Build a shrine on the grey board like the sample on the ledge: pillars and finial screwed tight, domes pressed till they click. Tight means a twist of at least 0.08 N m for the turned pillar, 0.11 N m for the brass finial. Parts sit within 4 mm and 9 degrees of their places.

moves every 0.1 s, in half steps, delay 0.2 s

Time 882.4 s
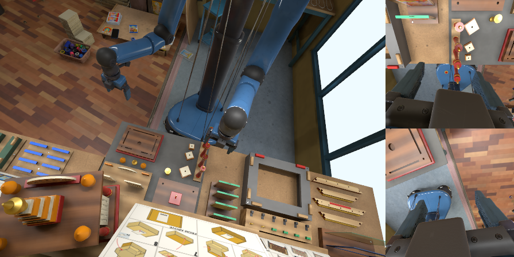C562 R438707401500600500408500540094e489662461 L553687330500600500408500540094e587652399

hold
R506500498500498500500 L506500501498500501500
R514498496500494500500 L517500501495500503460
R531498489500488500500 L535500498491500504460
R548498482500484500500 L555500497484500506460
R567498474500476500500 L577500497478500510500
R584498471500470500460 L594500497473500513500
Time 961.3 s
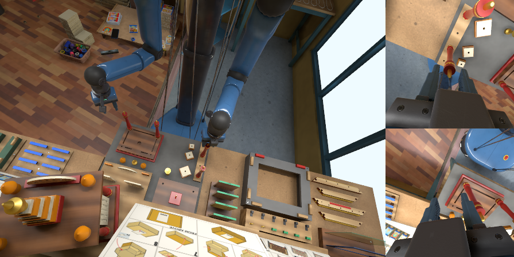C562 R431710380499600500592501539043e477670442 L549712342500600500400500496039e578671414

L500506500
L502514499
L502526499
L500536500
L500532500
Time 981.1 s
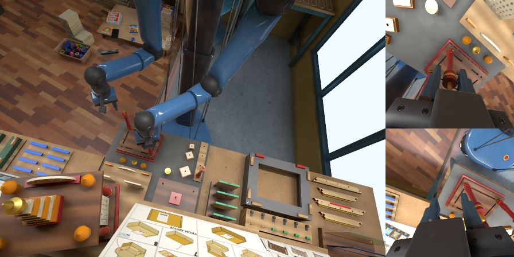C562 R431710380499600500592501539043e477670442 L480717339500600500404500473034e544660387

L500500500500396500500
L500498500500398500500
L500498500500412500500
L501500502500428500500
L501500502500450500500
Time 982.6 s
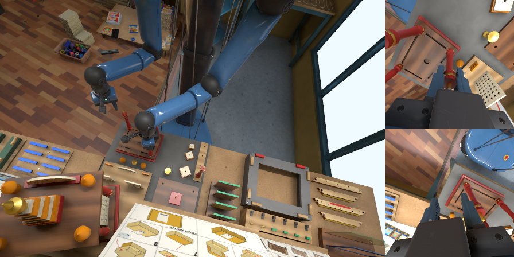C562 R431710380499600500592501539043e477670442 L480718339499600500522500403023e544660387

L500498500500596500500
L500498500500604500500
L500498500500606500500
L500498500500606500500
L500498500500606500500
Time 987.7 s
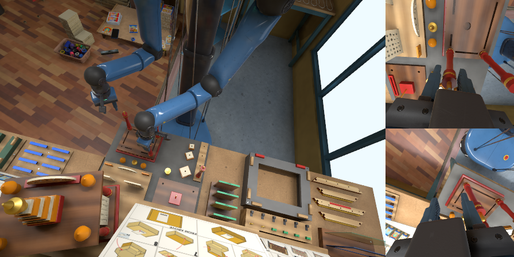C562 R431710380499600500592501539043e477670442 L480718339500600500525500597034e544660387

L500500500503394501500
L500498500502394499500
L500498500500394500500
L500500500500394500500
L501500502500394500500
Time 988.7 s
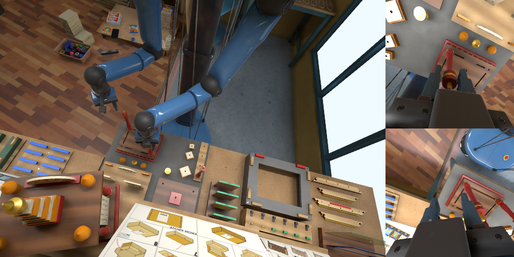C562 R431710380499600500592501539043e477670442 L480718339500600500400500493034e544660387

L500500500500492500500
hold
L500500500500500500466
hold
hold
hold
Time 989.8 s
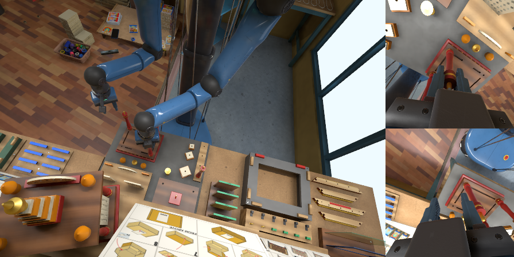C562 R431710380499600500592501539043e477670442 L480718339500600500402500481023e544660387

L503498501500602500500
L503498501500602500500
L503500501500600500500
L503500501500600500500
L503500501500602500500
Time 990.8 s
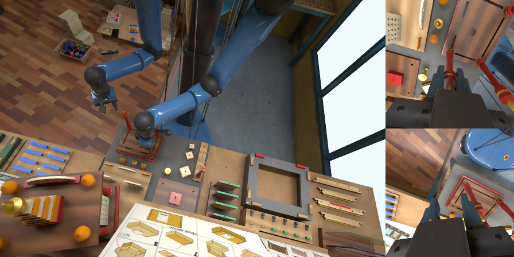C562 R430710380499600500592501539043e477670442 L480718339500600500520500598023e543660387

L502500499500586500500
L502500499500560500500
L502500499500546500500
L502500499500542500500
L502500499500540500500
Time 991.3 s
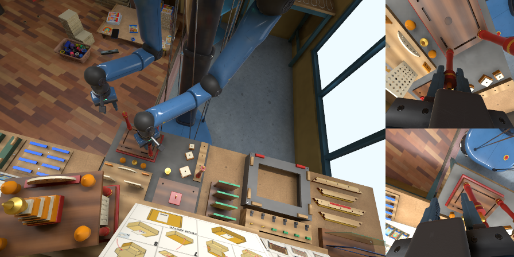C562 R431710380499600500592501539043e477670442 L480718339500600500583500556023e543660387

L502500499500540500500
L502500499500542500500
L502500499500542500500
L500498500500542500500
L501498502500542500500
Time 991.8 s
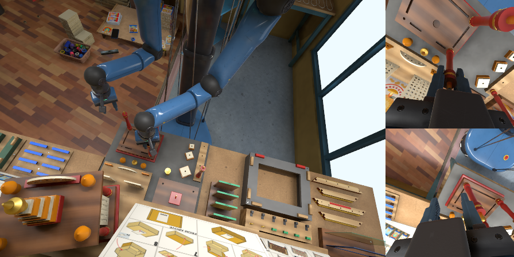C562 R431710380499600500592501539043e477670442 L480718339500600500599500516024e544660387

L501500502500532500500
L501500502500516500500
hold
hold
L501500502500500500511
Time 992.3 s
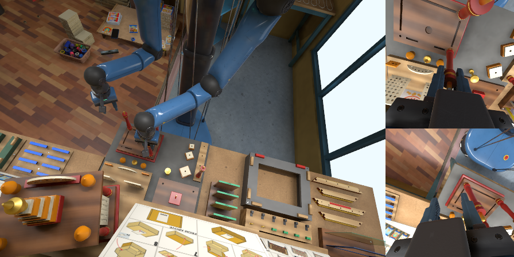C562 R430710380499600500592501539043e477670442 L480718339500600500599500488023e544660387

hold
hold
hold
L500498500
hold
L499498498500494500500
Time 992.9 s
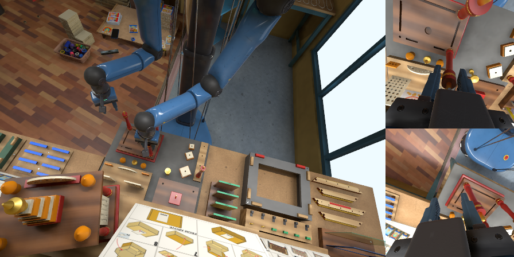C562 R431710380499600500592501539043e477670442 L480718339500600500599500487034e544660387

L500500500500470500500
L500500500500444500500
L500500500500434500500
L500498500500434500500
L500498500500434500500
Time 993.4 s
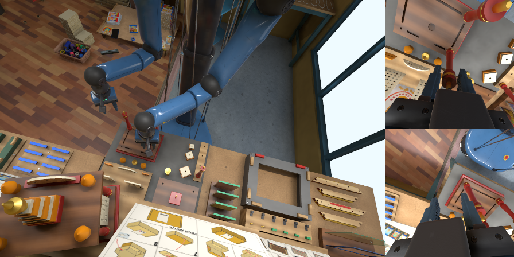C562 R431710380499600500592501539043e477670442 L480718339500600500600500509034e544660387

L500500500500436500500
L500500500500450500500
L500500500500468500500
L501500502500486500500
hold
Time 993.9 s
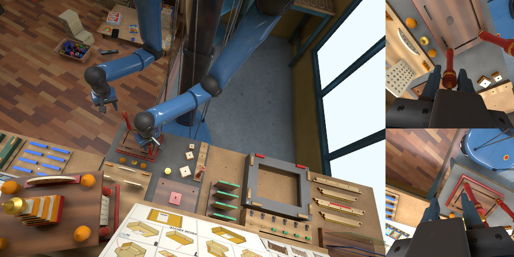C562 R431710380499600500592501539043e477670442 L480718339500600500578500563034e544660387

hold
L500498500500500500466
hold
hold
hold
hold
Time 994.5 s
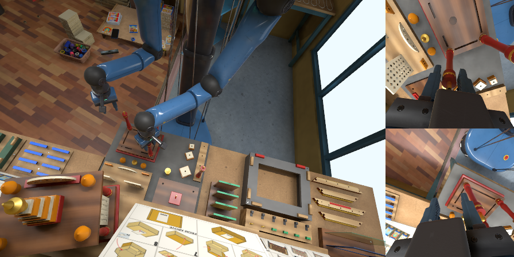C562 R431710380499600500592501539043e477670442 L480718339500600500574500568031e544660387

hold
L500500500500502500500
L500500500500510500500
L500500500500522500500
L500500500500534500500
L500500500500540500500
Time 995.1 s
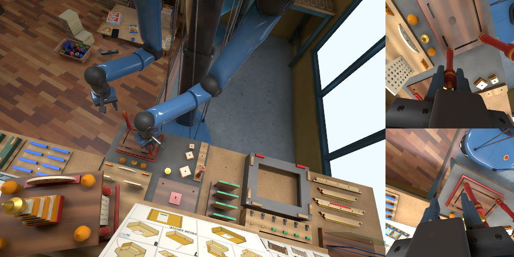C562 R431710380499600500592501539043e477670442 L480718339500600500577500564023e544660387

L500500500500542500500
L500500500500542500500
L500500500500542500500
L500500500500544500500
L500500500500544500500
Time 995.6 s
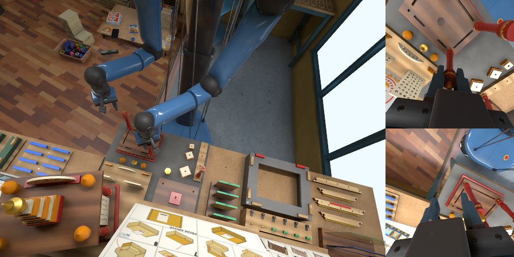C562 R431710380499600500592501539043e477670442 L480718339500600500595500532024e543660387

L500500500500542500500
L501500502500542500500
L501500502500538500500
L500500500500524500500
hold
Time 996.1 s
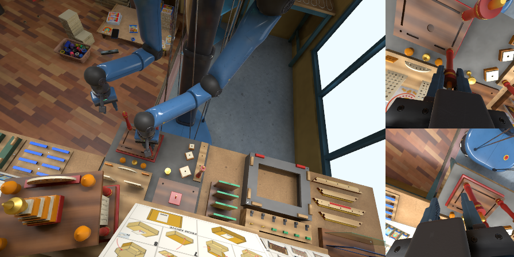C562 R431710380499600500592501539043e477670442 L480718339500600500600500493024e543660387

hold
L500500500500500500513
hold
hold
hold
hold
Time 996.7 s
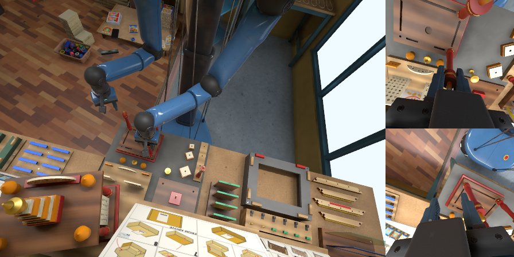C562 R431710380499600500592501539043e477670442 L480718339500600500599500487024e543660387

hold
L501496502
L503486501
L500474500
L500464500
L500460500
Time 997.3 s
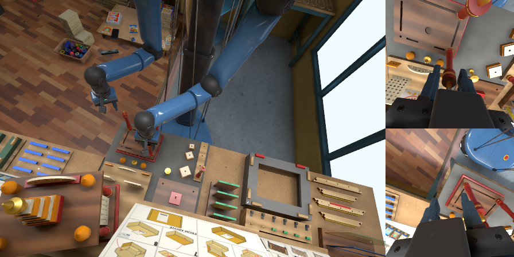C562 R431710380499600500592501539043e477670442 L480717339500600500599500487036e544660387

L502470499500494500500
L502482496500488500500
L503490493500480500500
L504492492500472500500
L506494491500470500500
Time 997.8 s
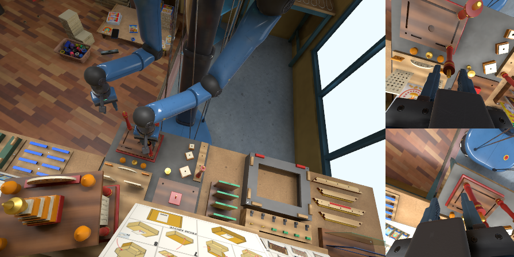C562 R431710380499600500592501539043e477670442 L480708339500600500600500491036e543659387

L506498491500470500500
L506500491500468500500
L506500491500468500500
L508502490500466500500
L509504489500464500500
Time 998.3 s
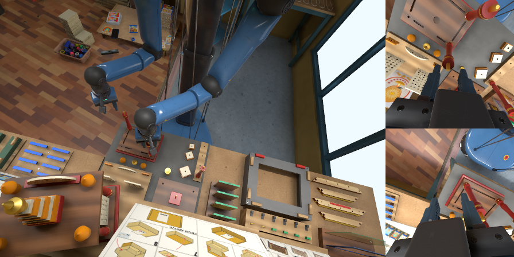C562 R431710380499600500592501539043e477670442 L482707336500600500598500520036e544659386

L511506491500464500500
L511508491500464500500
L511508488500464500500
L511508488500464500500
L511510488500462500500
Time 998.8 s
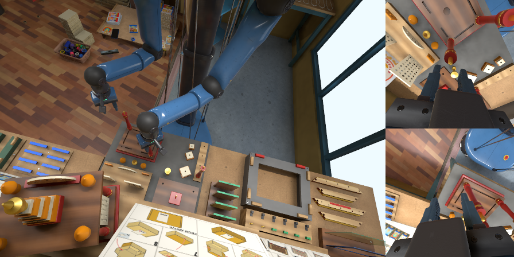C562 R431710380499600500592501539043e477670442 L484709333500600500586500551036e545659385

L514512488500462500509
L514514488500464500500
L514514488500464500500
L514514488500464500500
L514516488500464500500
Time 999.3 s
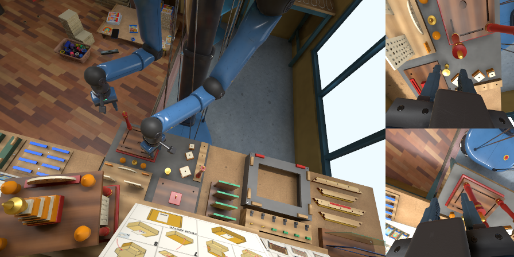C562 R431710380499600500592501539043e477670442 L487712330500600500562500578036e546660384

L514516488500464500500
L514516488500462500500
L514518488500462500500
L514520488500464500500
L514520488500464500500
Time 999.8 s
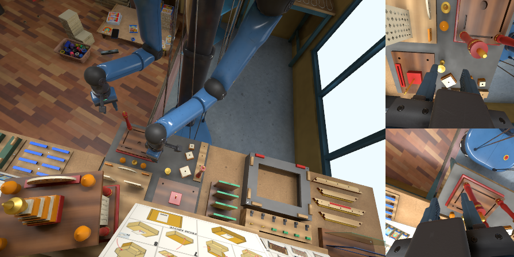C562 R431710380499600500592501539043e477670442 L491716326500600500531500595045e548660383

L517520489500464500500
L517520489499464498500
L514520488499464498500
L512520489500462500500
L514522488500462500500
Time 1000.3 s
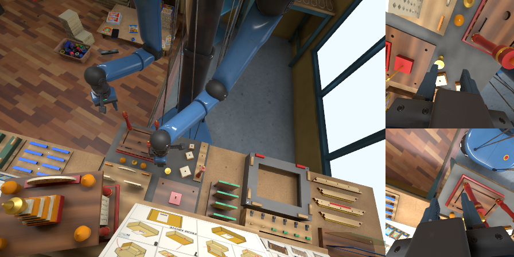C562 R431710380499600500592501539043e477670442 L495722323500600500496500600045e549660382

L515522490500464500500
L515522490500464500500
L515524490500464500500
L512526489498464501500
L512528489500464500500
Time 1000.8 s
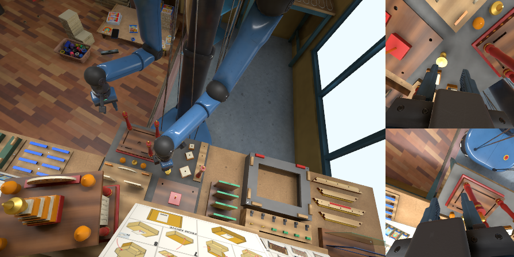C562 R431710380499600500592501539043e477670442 L499729320500600500461500592045e550660381

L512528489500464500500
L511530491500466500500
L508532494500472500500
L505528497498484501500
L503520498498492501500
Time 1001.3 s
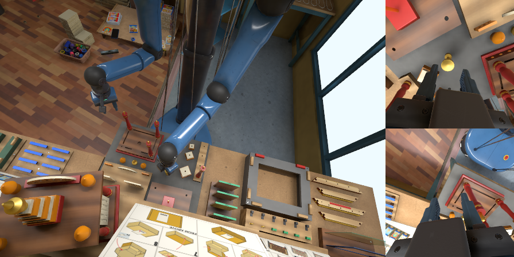C562 R431710380499600500592501539043e477670442 L502737317500600500432500574045e550659378

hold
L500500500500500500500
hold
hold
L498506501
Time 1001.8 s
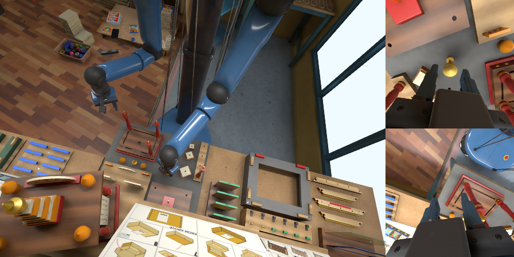C562 R431710380499600500592501539043e477670442 L503741317500600500426500567045e550658377

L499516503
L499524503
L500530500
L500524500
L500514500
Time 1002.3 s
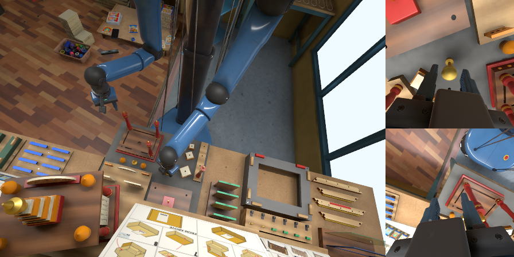C562 R431710380499600500592501539043e477670442 L503745317500600500426500568045e549657376

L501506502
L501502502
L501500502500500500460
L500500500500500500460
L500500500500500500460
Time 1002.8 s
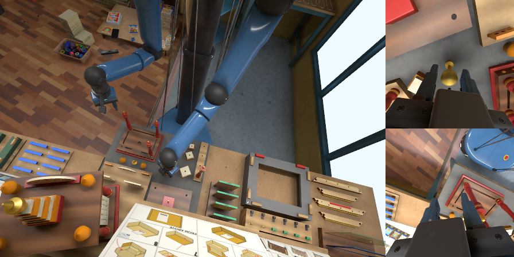C562 R431710380499600500592501539043e477670442 L503748317500600500426500568045e548656374

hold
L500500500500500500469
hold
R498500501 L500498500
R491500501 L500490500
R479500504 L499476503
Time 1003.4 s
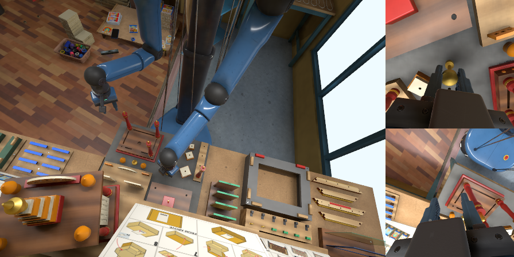C562 R431710380499600500592501539043e477670442 L503748317500600500426500568029e548656374

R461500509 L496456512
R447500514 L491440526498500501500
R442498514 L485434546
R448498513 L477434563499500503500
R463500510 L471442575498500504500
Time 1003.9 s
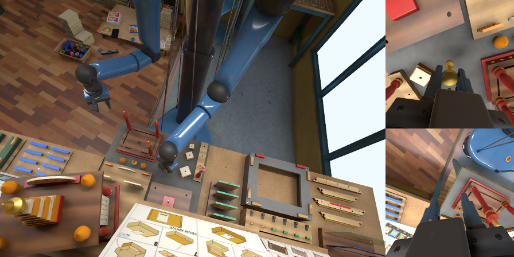C562 R421710382499600500592500539043e475670439 L502738321499600499426500568029e551660380

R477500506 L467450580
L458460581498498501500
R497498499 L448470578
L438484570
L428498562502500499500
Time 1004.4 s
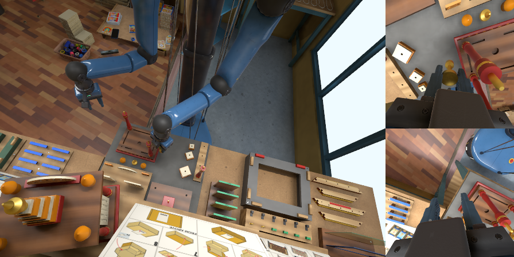C562 R414710384499600500592500539043e471671436 L492724342497600497426500567029e556666394

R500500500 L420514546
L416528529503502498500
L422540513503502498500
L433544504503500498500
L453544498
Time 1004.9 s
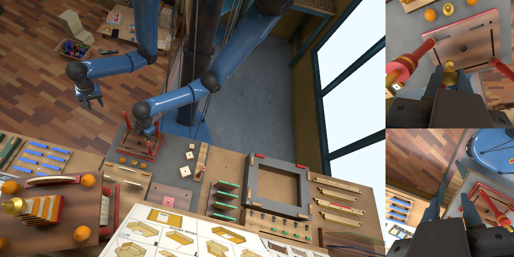C562 R414710384499600500592501539043e471671436 L474726354499600498426501568029e544662394

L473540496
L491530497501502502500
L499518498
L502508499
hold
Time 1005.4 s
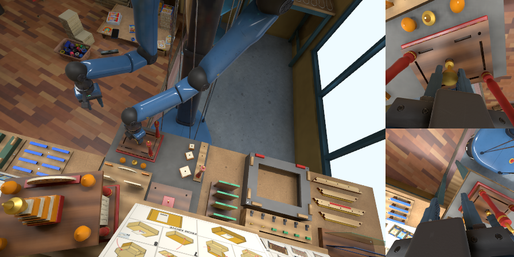C562 R413710383499600500592501539043e471671436 L463738355500600500427500568029e530653389

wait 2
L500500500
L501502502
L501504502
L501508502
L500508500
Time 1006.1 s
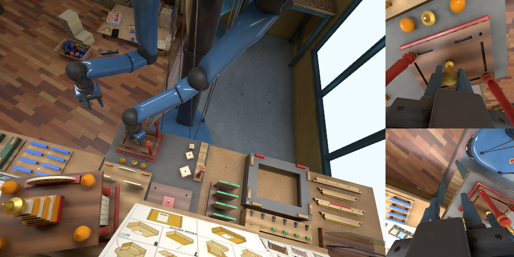C562 R413710383499600500592501539043e471671436 L463739354500600500427500568029e530653389

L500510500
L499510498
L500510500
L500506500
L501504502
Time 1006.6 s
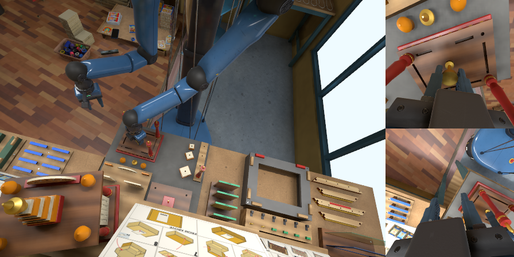C562 R413710383499600500592501539043e471671436 L463742355500600500427500568029e528651388

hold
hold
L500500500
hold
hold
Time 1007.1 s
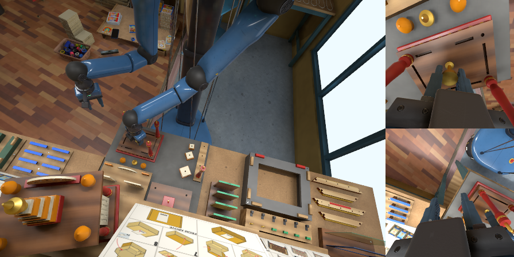C562 R414710384499600500592501539043e471670436 L463742354500600500427500568029e528651388

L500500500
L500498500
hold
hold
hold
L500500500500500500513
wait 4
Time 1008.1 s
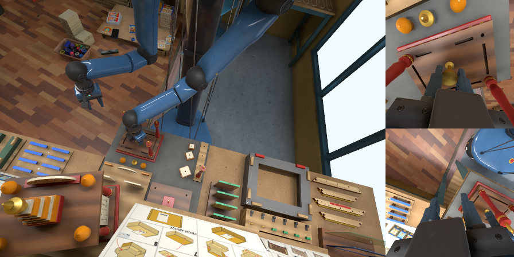C562 R413710383499600500592501539043e471671436 L463742354500600500427500568030e528651388

hold
R502500499500498500500 L501498502
R504502495500494500500 L501490502
R509504492500488500500 L501478502
R516506484500476500500 L503462501
R522510478500468500500 L507450500500498500500
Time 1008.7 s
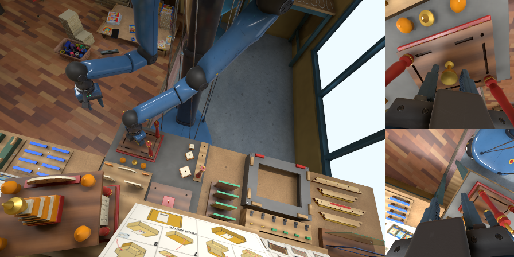C562 R414710383499600500591501541043e471671436 L463741354500600500427500568042e528652388

R522512476500464500500 L524446501498492501500
R524512474500462500500 L545444499498486501493
R524512472500462500500 L568444498497482502500
R524512472499464498500 L584446492497478502500
R524512474499464498500 L595452487497474502500
